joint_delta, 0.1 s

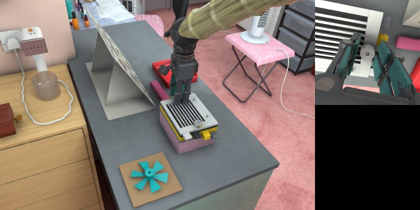R joints 145 -11 -8 96 18 -50 109, 786 -188 119, 1 0 -100, 86 -50 0, 34. Torso joints 506. Base. Camera 331 394 705, 52 -55 -65, -71 -70 2

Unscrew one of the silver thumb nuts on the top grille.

R500498500501499501500466 B500500500
